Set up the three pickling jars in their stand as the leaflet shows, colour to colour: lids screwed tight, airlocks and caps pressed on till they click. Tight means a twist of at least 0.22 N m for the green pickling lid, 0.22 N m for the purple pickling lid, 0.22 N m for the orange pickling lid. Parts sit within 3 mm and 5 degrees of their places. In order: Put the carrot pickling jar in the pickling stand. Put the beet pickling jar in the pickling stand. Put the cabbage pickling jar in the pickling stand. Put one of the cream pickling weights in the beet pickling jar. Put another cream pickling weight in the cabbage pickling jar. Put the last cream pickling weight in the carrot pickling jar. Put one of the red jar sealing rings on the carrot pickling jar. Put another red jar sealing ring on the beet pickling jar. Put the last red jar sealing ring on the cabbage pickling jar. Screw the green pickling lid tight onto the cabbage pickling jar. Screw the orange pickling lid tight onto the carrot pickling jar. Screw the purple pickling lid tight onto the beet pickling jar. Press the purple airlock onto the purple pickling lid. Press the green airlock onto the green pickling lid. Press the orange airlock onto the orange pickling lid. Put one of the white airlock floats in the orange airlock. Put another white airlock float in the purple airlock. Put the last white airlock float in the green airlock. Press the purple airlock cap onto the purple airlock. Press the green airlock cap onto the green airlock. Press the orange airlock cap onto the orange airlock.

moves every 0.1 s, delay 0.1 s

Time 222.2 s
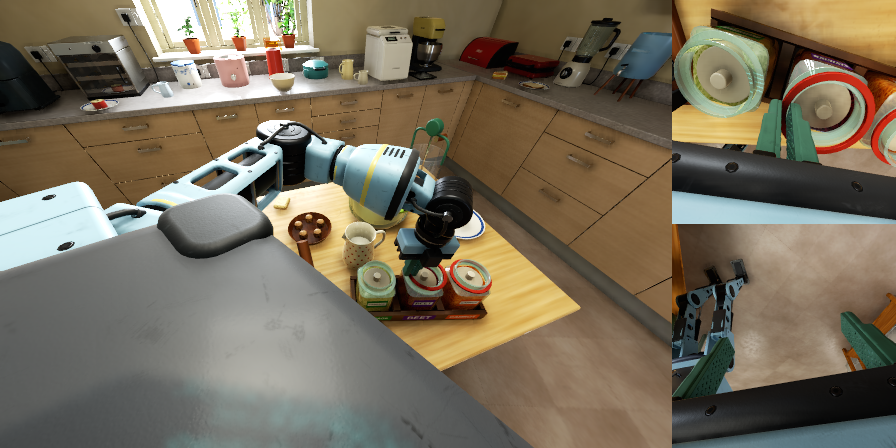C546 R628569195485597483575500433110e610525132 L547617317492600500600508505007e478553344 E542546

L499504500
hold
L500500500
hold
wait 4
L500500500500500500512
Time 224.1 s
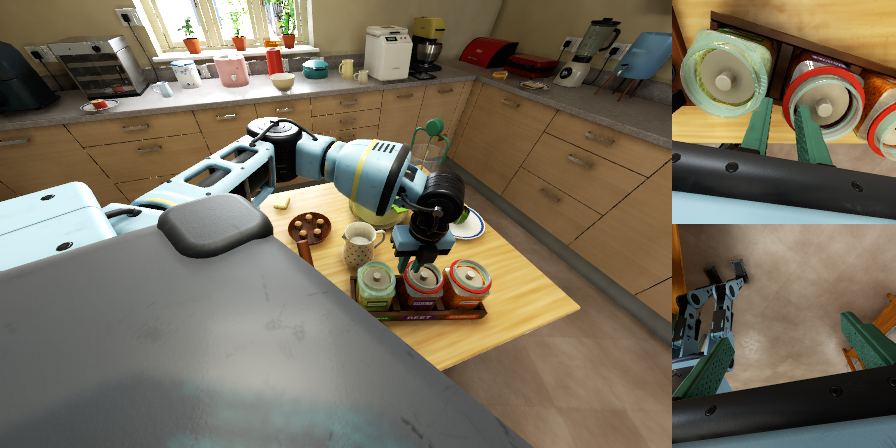C546 R628569195485597483575500433110e610525132 L545614319498600500600502505024e474552345 E542546

L464498519500501499500
L458500522500502500500
L455500523500502500500
L454500523500502500500
L454500523500502501500
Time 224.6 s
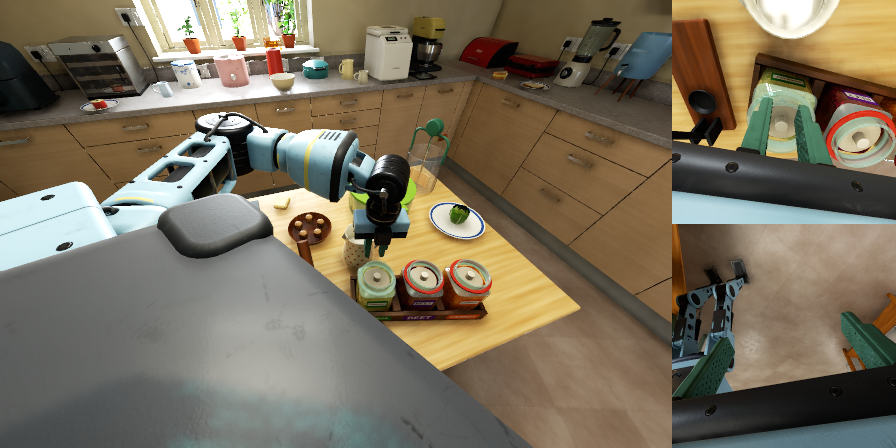C546 R628569195485597483575500433110e610525132 L524613330501600500600499502024e451551348 E542546

L455500523500502501500e452494493
L454501523500502500500
L455500523500502500500
L454500523
L454500523500502500500
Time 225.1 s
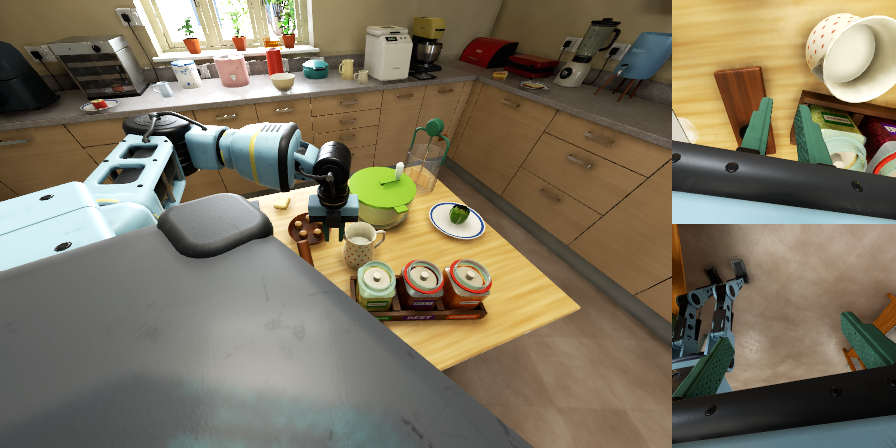C546 R628569195485597483575500433110e610525132 L500613343500600500600500498024e424549344 E542546

L455500523
L455500523500502500500
L454500523
L455500523500502501500
L459500521
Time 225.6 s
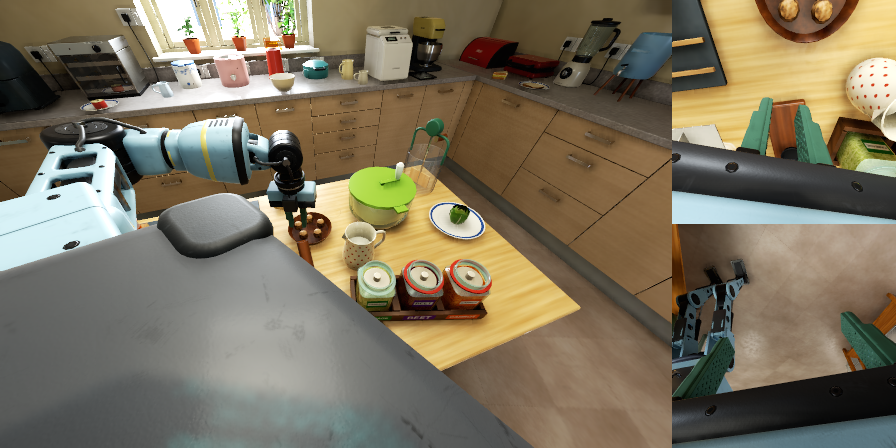C546 R628569195485597483575500433110e610525132 L475613356501600500600499495024e402548332 E542546

L465500518500501500500
L473500514500501500500
L482500509
L489500506
L495500503
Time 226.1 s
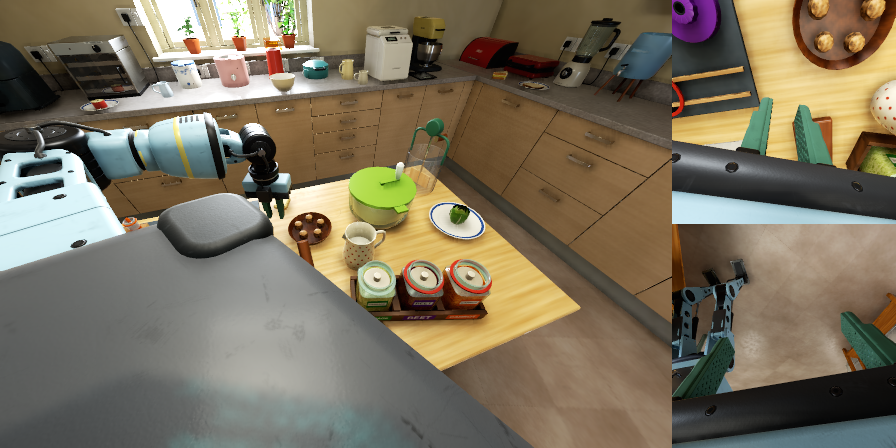C546 R628569195485597483575500433110e610525132 L460613364500600499600500493024e393547324 E542546

hold
hold
B497502504
B489507517
B477514535
B466520551
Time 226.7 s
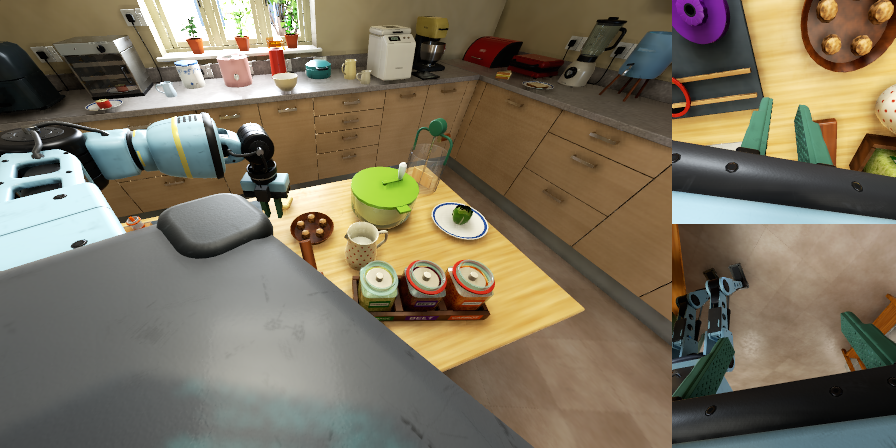C546 R628570195485597483575500433110e609525132 L459613364499600499600500493024e391546324 E542546

B459524560
B457525562
B461522558
B469518547
B480512531
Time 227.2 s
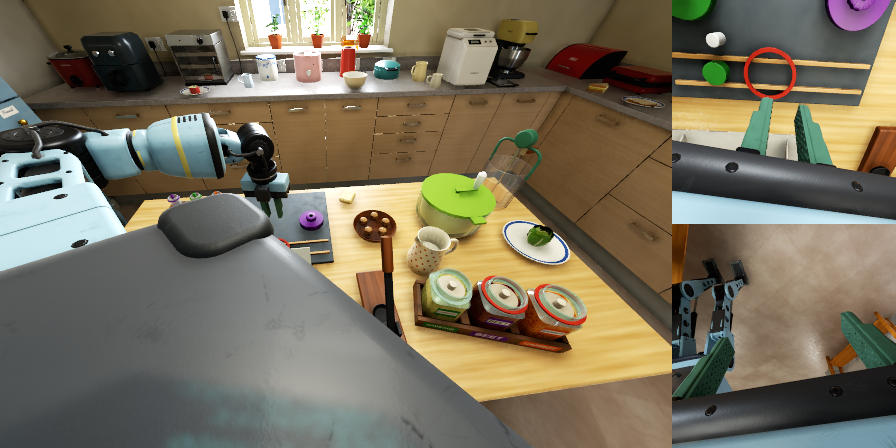C546 R628569195485597483575499433110e611525132 L460614364500600500600500493024e394546324 E542546

B492505513
hold
hold
hold
hold
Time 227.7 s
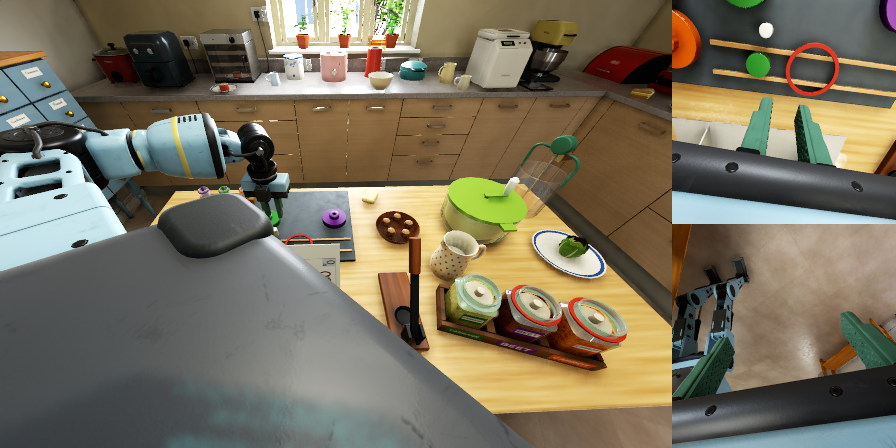C546 R628570195485597483575500433110e610525132 L459613364500600500600500493024e392546324 E542546

hold
hold
hold
hold
hold
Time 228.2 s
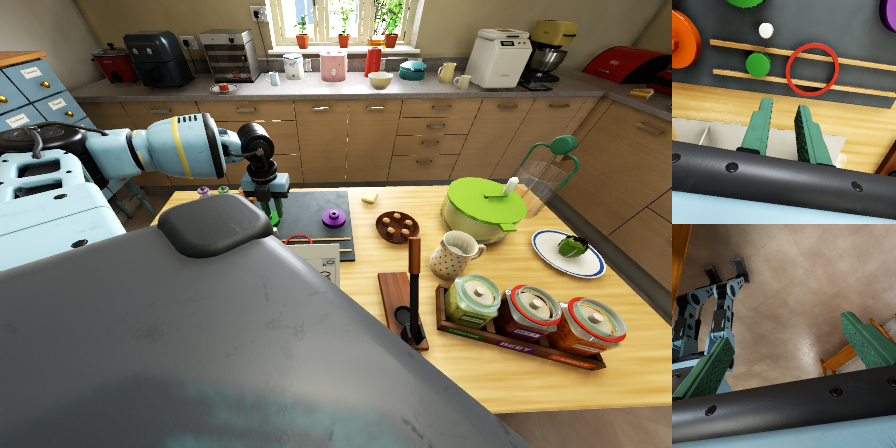C546 R628569195485597483575500433110e610525132 L459613364500600500600500493024e393546324 E542546

L500506500
L501513501
L502524501
L502534501500499500500
L503541502
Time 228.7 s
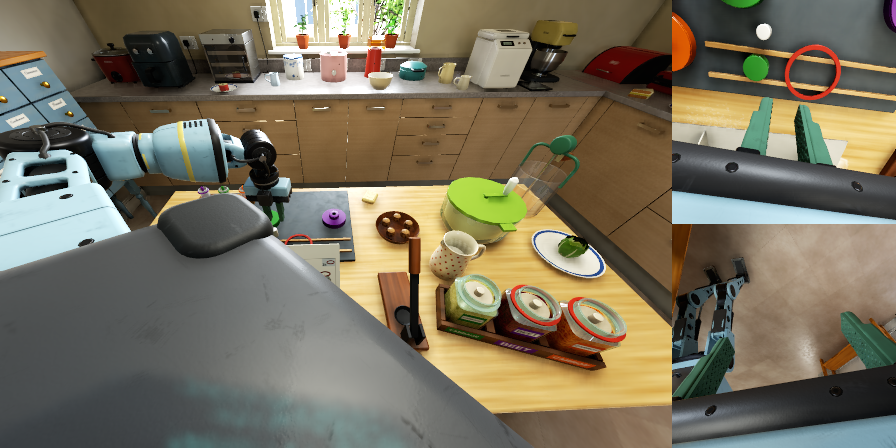C546 R628569195485597483575500433110e610525132 L460619364500600499600500493024e394547325 E542546

L503543502501499500500
L502537502
L501529501
L501519501
L501512500
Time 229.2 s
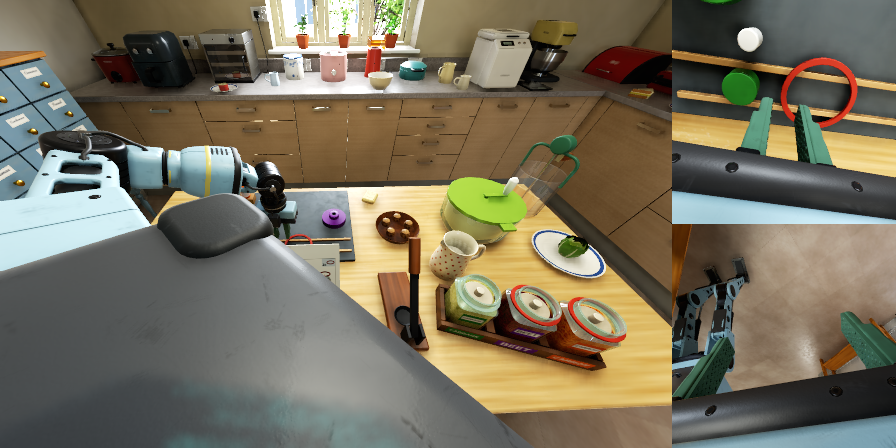C546 R628569195485597483575500433110e610525132 L461640365500600500600500494024e399551330 E542546

hold
hold
hold
L500500500
hold
L499504501
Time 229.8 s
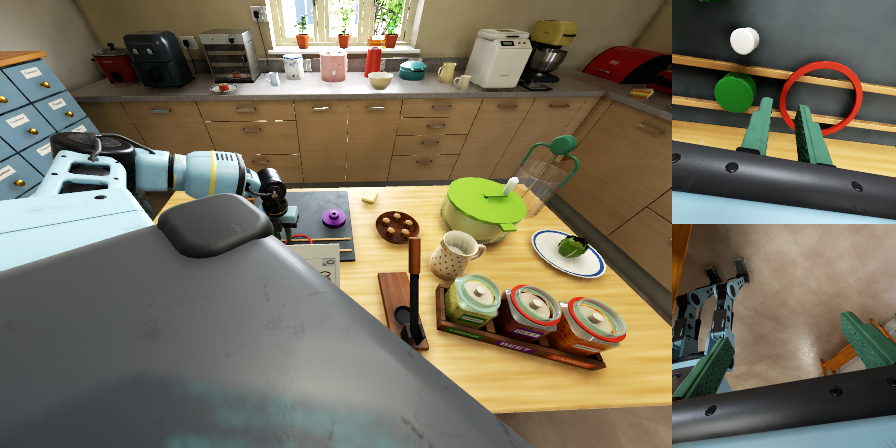C546 R628569195485597483575500433110e610525132 L462643365500600500600500494024e400552330 E542546

L499508502
L499512502
L499514503
L500512502
L500508500
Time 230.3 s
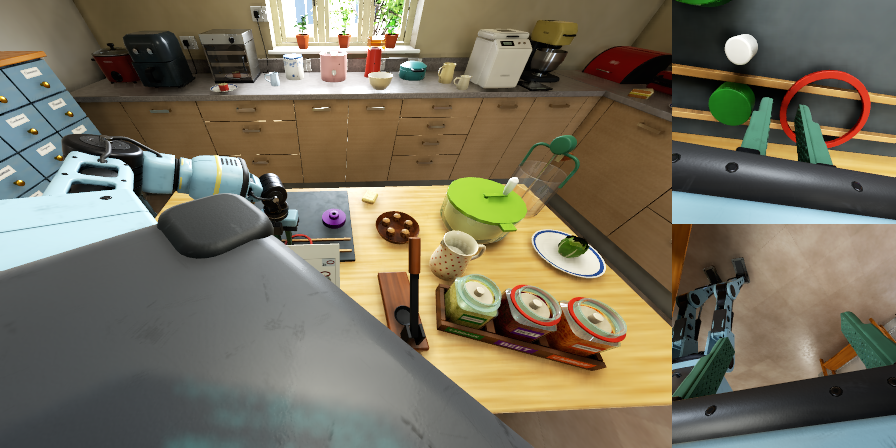C546 R628569195485597483575500433110e610525132 L461648366500600500600500494024e402553332 E542546

L500503500
hold
L500500500500500500476
hold
hold
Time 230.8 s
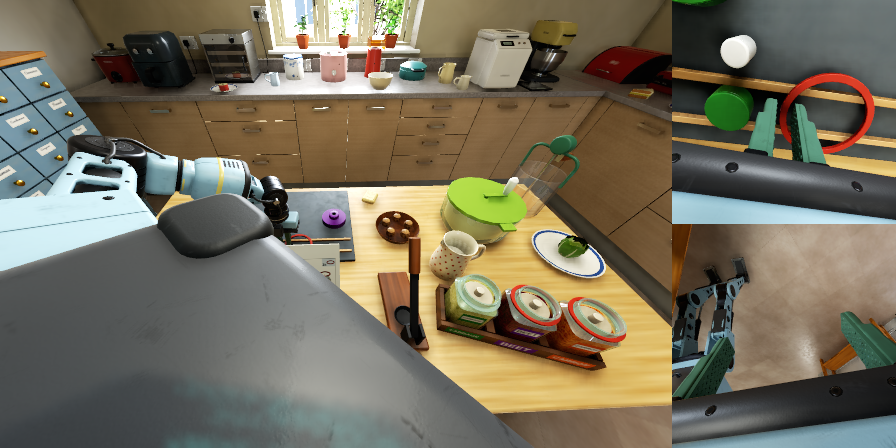C546 R628569195485597483575500433110e610525132 L461650366500600500600500494009e403554332 E542546

hold
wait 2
L500494500
L501486499
L504473498
L508463496500499500500
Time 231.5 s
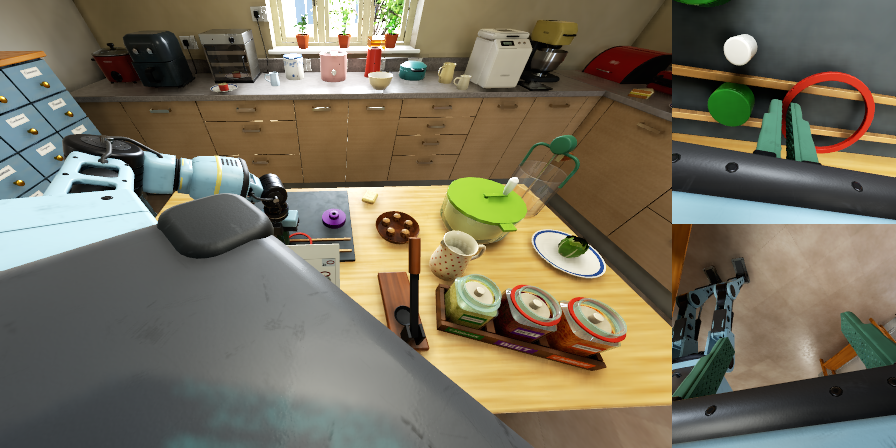C546 R628569195485597483575500433110e610525132 L461647366500600500600500494007e402553331 E542546

L517457491500498500500
L526457487500498500500
L529458485499498501500
L530458485499497501500
L529458485499497500500e513493510
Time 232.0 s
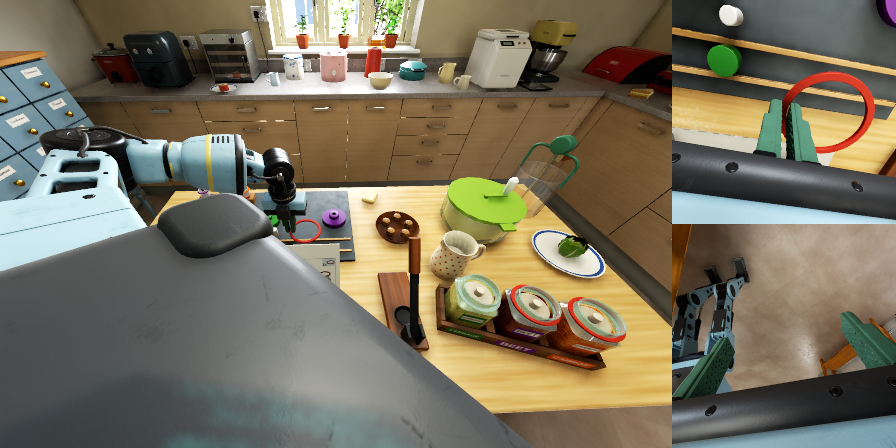C546 R628569195485597483575500433110e610525132 L471624361500600500600500497007e401550331 E542546

L529457485
L529457485500498500500
L530459484500497500500
L532460484499497500500
L535462483499497500500
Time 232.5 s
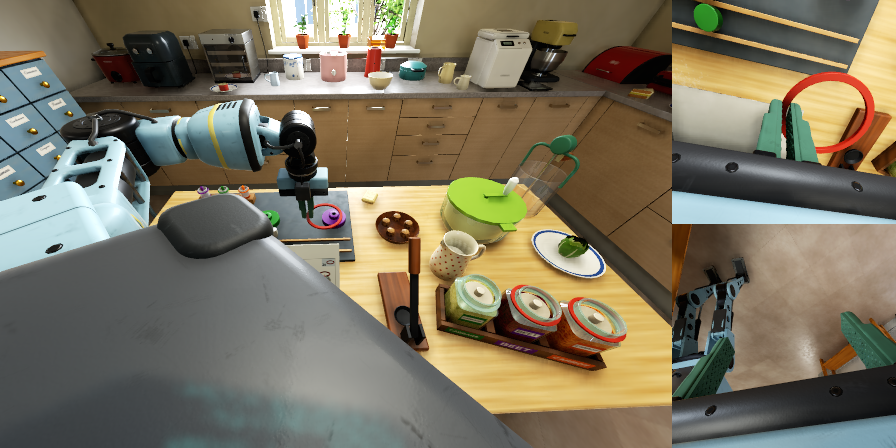C546 R628569195485597483575500433110e610525132 L487601352500600501600500502007e409546337 E542546

L538466481500497500500
L540471480500497500500
L542478479e543488513
L545484477500498500500e546488511
L547492476500497500500e549491509
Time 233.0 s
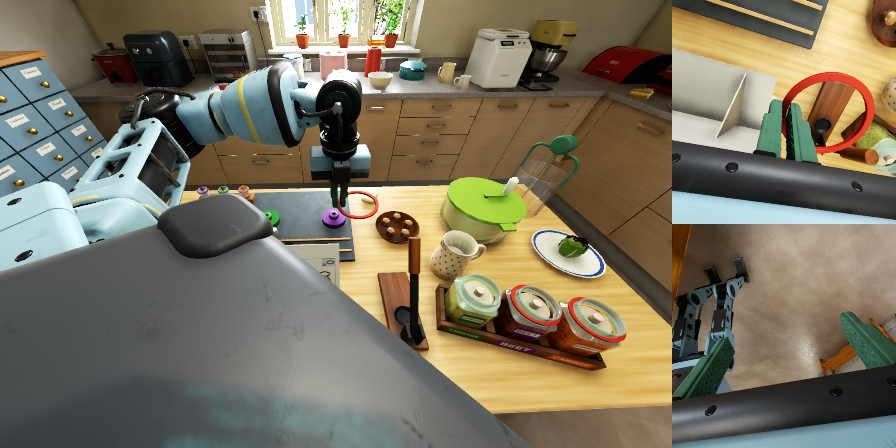C546 R628569195485597483575500433110e610525132 L507584342500600500600500508007e430541346 E542546

L547499476499497500500e550495506
L547501476500497499500
L548500476500497499500
L548502476500498500500
L548503476500498500500
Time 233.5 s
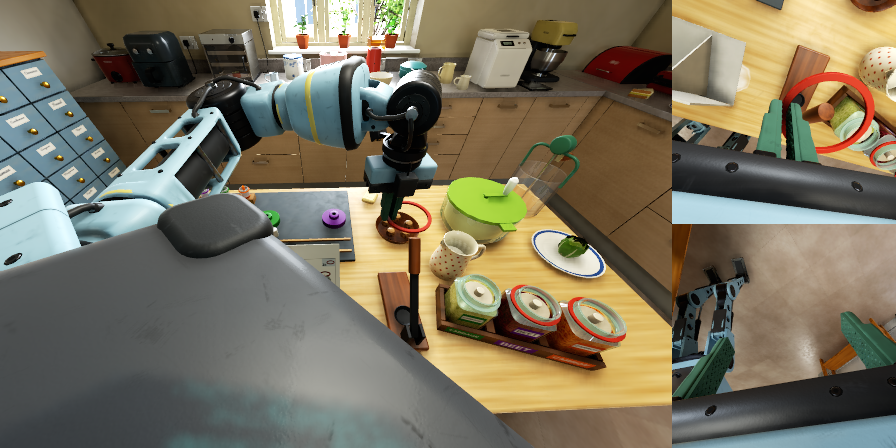C546 R628569195485597483575500433110e610525132 L533582328500600500599500513007e458538348 E542546

L548503475500497499500
L548503475500497499500
L548503476500498499500
L547504477501498500500e546496479
L543505478501498500500
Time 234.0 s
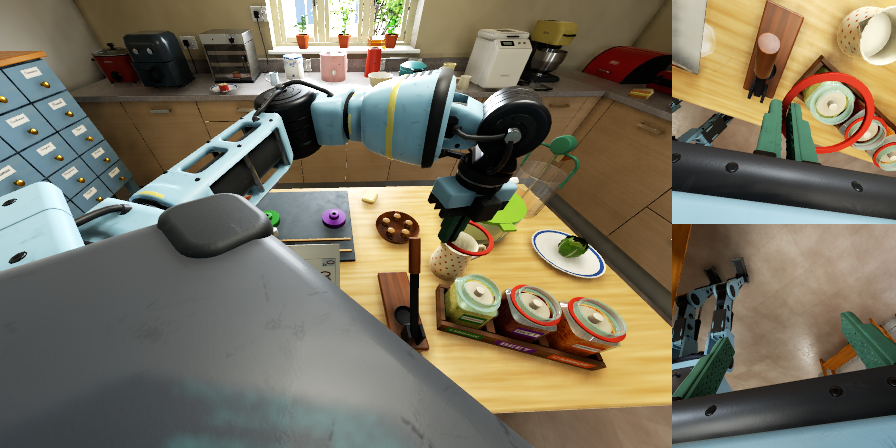C546 R628569195485597483575500433110e610525132 L559584314499600500598501518007e486538341 E542546

L538509480500498499500
L527520487500498499500
L515533493
L506543498
L501547500
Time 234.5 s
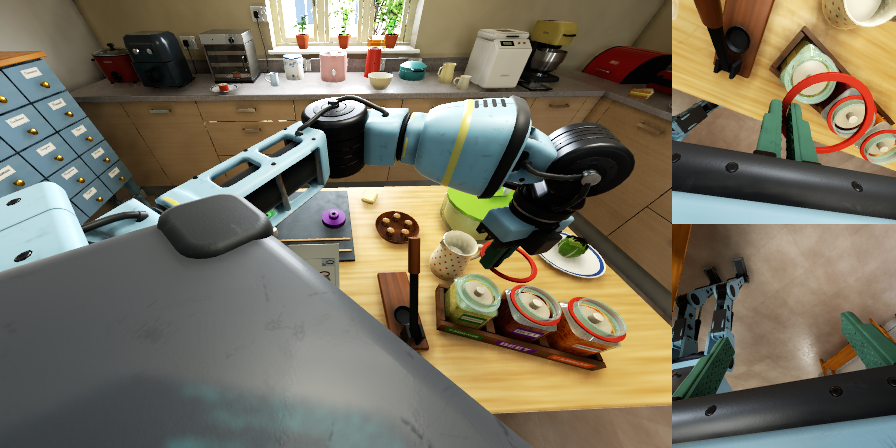C546 R628569195485597483575500433110e610525132 L576592305499600500598501521007e502541331 E542546

L500542501
L500534501
L499523500
L499514500
L500506500
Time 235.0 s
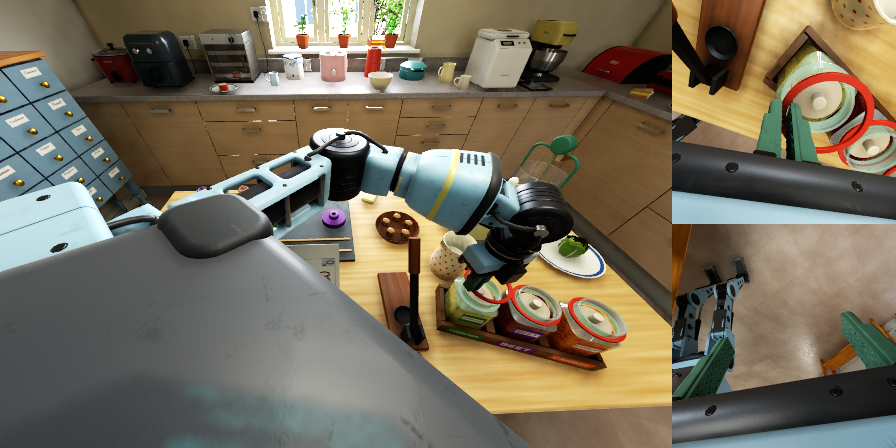C546 R628569195485597483575500433110e610525132 L576613305500600500598500521007e503551331 E542546

L500502500
hold
hold
L500500500500500501500
L501501500499500503500
L502503500499500504500
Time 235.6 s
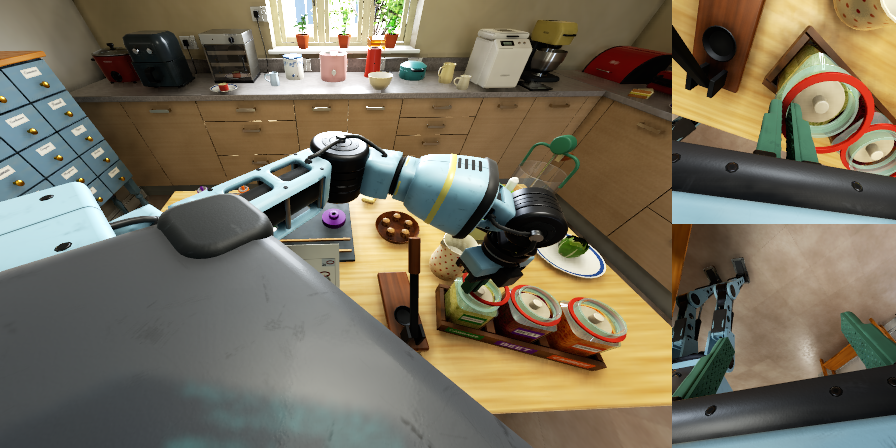C546 R628569195485597483575500433110e610525132 L576614305499600500598501521007e503552331 E542546

L501505500499500504500
L500506501499500503500
L499505500
L499505500
L499506500
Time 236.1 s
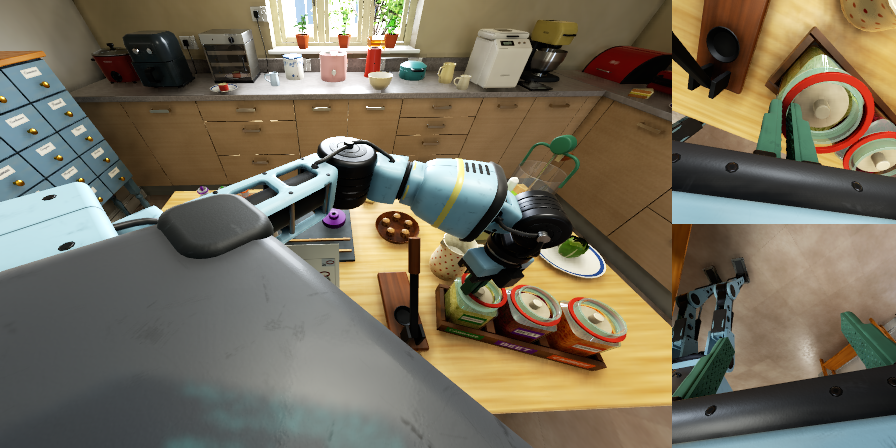C546 R628569195485597483575500433110e610525132 L577616305493600498598507521007e505554329 E542546

L499506500
hold
L500500500
hold
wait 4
L500500500500500500512
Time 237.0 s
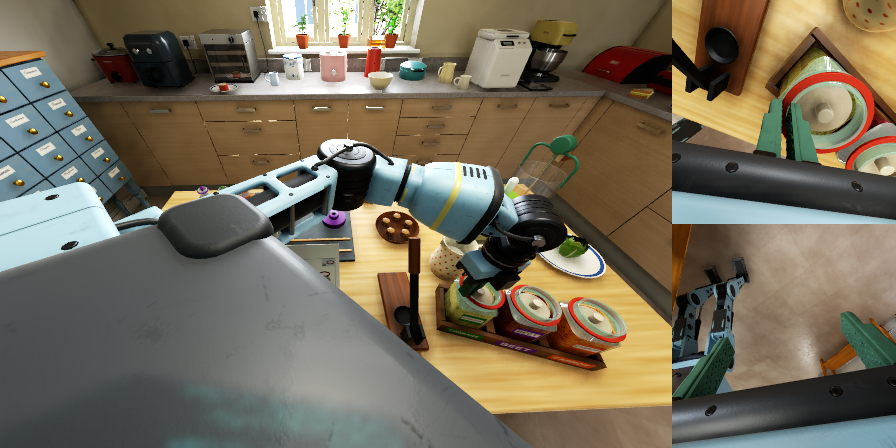C546 R628569195485597483575500433110e610525132 L576618305494600498598507521007e505555329 E542546

hold
hold
hold
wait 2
L501494500501500498500
L501488502502500496539
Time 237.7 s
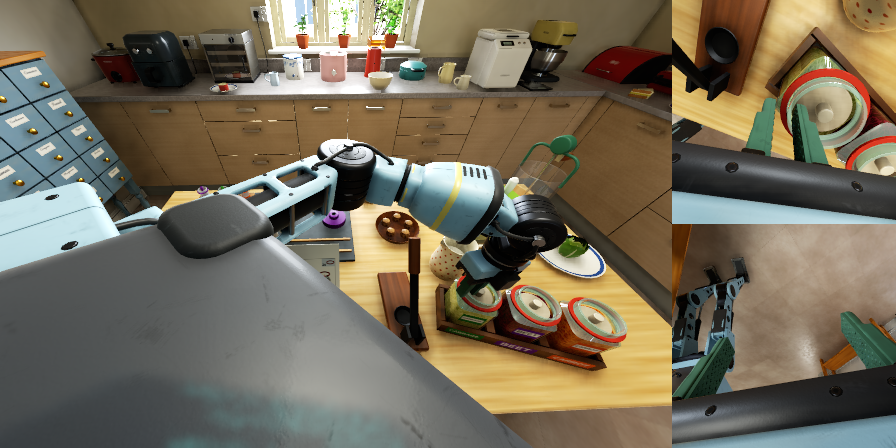C546 R628569195485597483575500433110e610525132 L576618305494600498598507521019e505555329 E542546

L501487510501497496500
L499491521501494497500
L498495534501490498500
L497499544500487499500
L496501551500486500500
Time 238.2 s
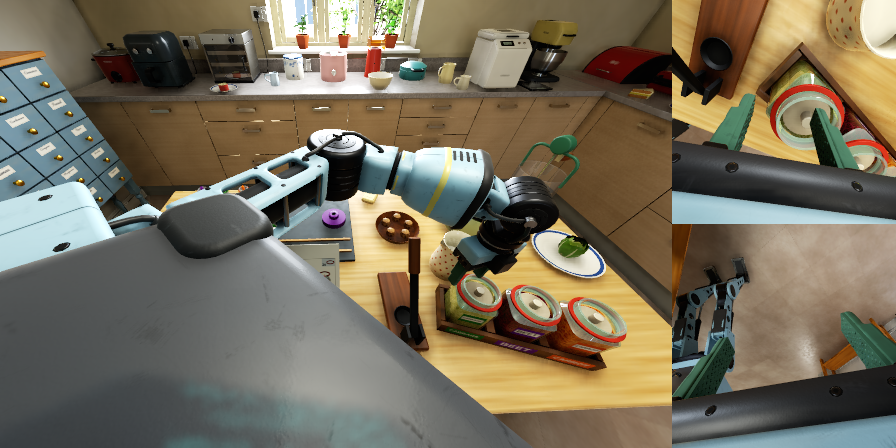C546 R628569195485597483575500433110e610525132 L576613314500600500596500529058e501552333 E542546

L495501553500485500500
L493501552500484499500
L489503549500484499500
L479503540501485500500
L469503530501486500500
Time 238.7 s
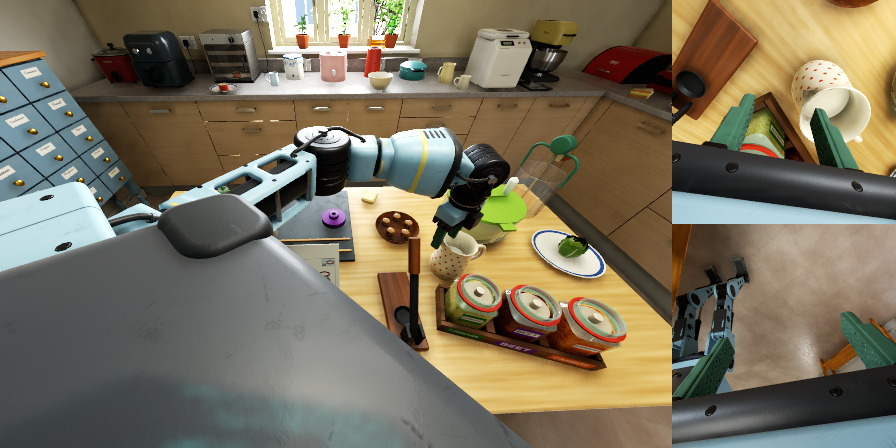C546 R628569195485597483575500433110e610525132 L573614341500600499583500556058e495552336 E542546

L459504523500485500500
L452507519500484500500
L450508517500485501500
L449508517500485501500
L450508517500485500500
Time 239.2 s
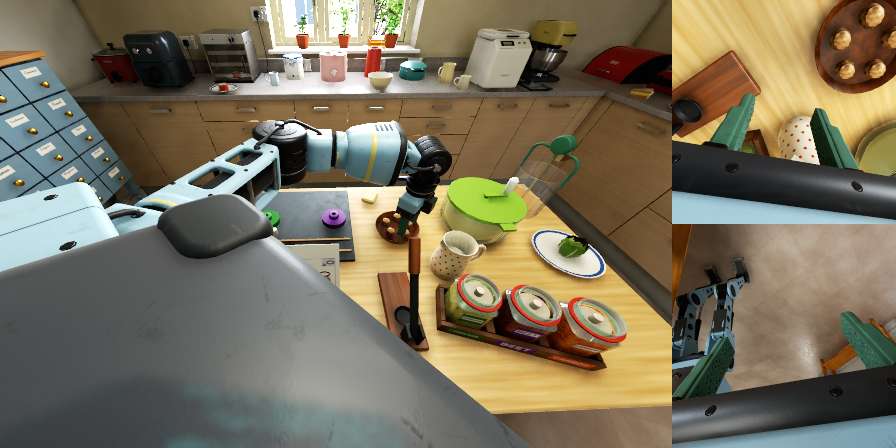C546 R628569195485597483575500433110e610525132 L551617355500600500564500577058e474553345 E542546

L450509518500484500500
L451509518500484501500
L450509518500485501500
L450509517499485500500
L451508517499485500500e459497496
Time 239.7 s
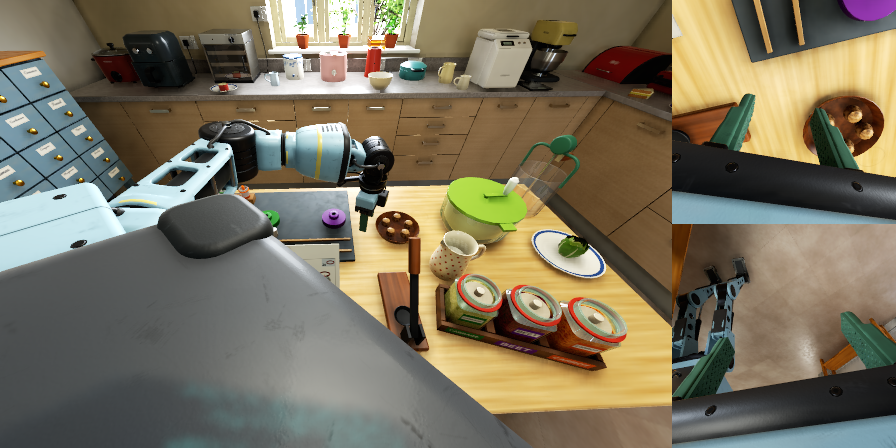C546 R628569195485597483575500433110e610525132 L524622365500600501539499592058e448554348 E542546

L450509518500484500500
L451508518500485500500
L450509518500485501500
L451509517500485500500
L450509517500484500500
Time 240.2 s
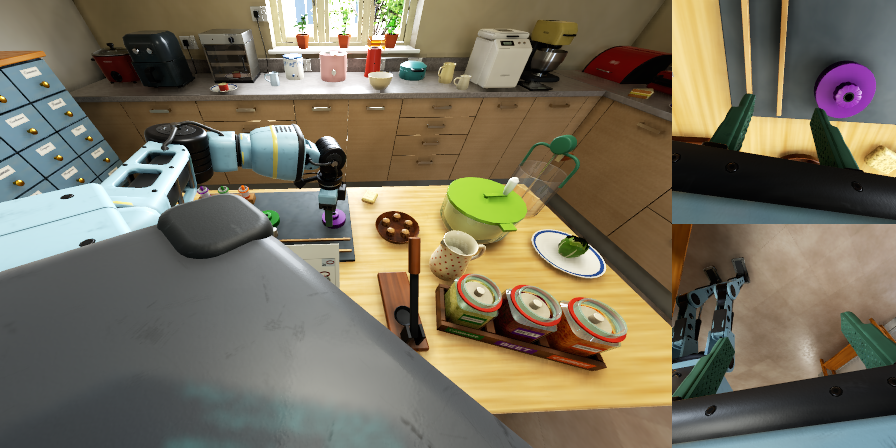C546 R628569195485597483575500433110e610525132 L497626374500600500511500599058e427554344 E542546

L450508518500484500500
L451508518501485500500
L450509518501485500500
L451508518500485500500
L450508518500485500500
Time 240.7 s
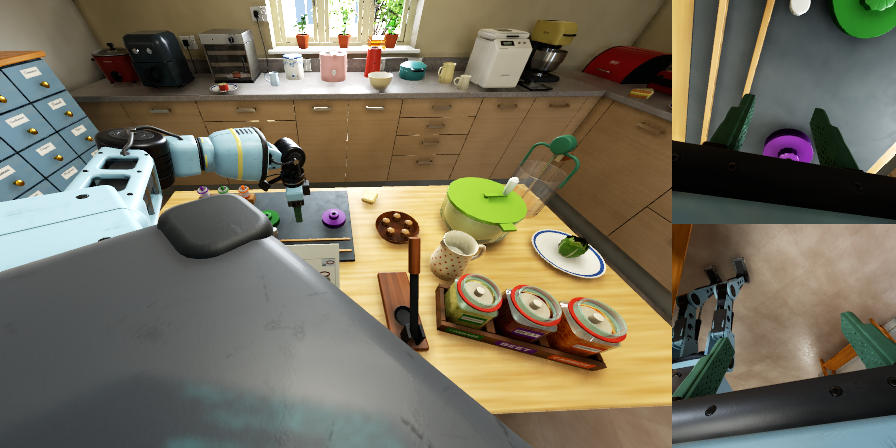C546 R628569195485597483575500433110e610525132 L470631384501600500482500598058e411553337 E542546

L451508517500485501500
L455508516500486501500
L462506514500488500500
L469505511500490500500
L479503508501493500500
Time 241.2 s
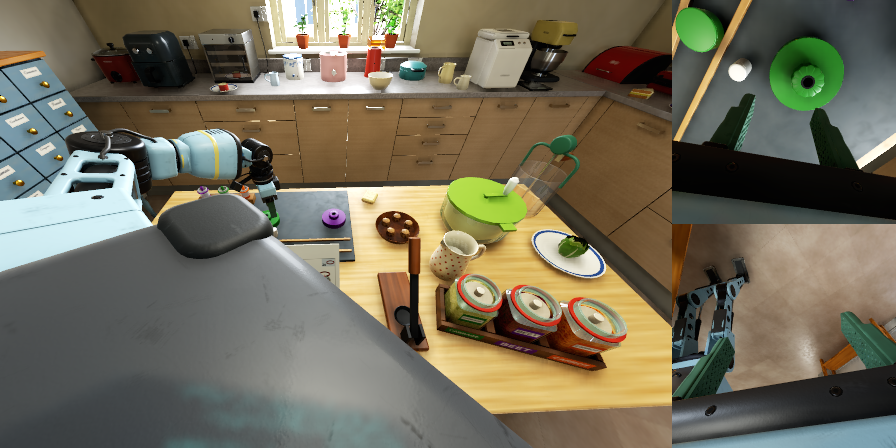C546 R628569195485597483575500433110e610525132 L446636393500600500457500590058e404553333 E542546

L488502504501496500500
L494501502
hold
hold
hold
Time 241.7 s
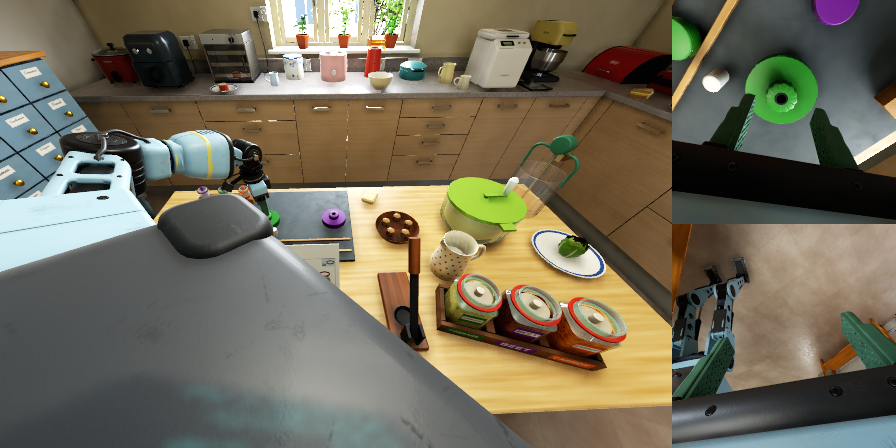C546 R628569195485597483575500433110e610525132 L439637396500600500450500587058e403553332 E542546

hold
L501505500
L502511499
L501517498
L501519499
L501516500
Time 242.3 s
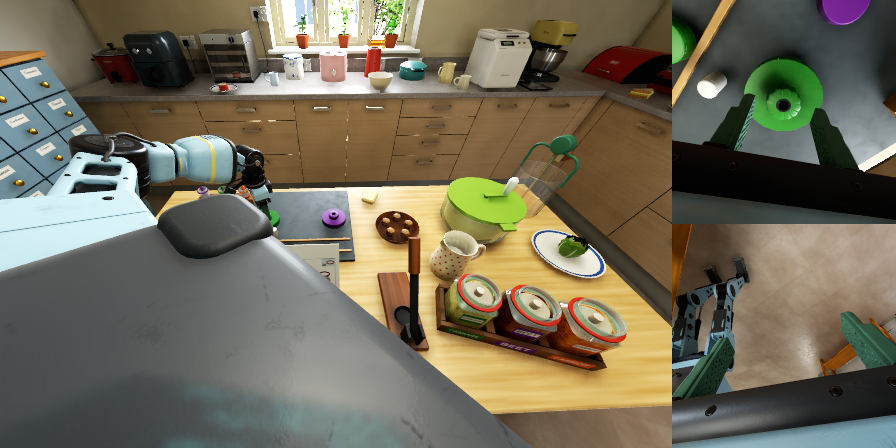C546 R628569195485597483575500433110e610525132 L440642395500600500451500587058e404554333 E542546

L500511500e505500503
hold
hold
hold
L500500500500500500471
hold
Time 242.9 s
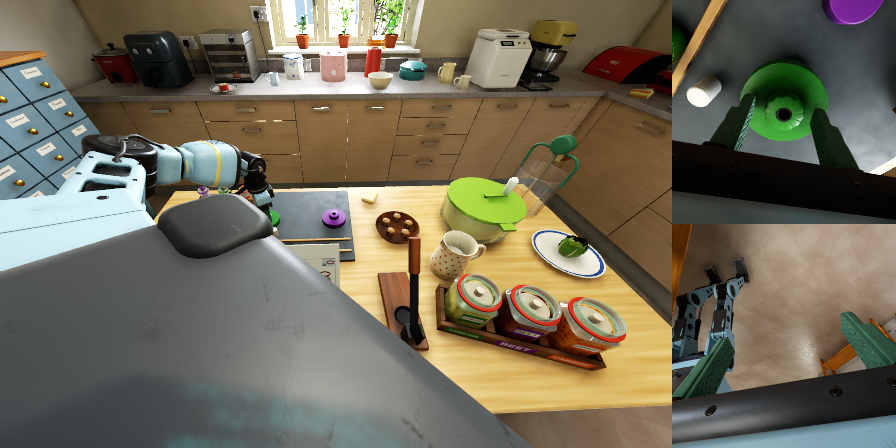C546 R628569195485597483575500433110e610525132 L440646395500600500451500587058e406555334 E542546

hold
hold
hold
hold
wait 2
L500494500
